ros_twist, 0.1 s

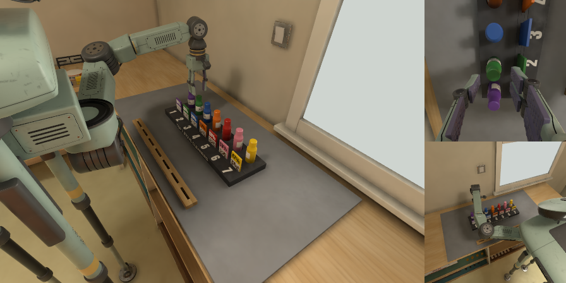R 683 280 173, 0 0 -100, -100 0 0, 49. Base. Camera 244 -501 606, 43 64 -64, 84 -54 2

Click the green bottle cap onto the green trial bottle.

twist: {linear: {x: -0.131, y: -0.080, z: 0.125}, angular: {x: 0.00, y: 0.00, z: 0.00}}
gripper: {position: 0.064}
cmd_vel: {linear: {x: 0.000, y: 0.000}, angular: {z: 0.00}}
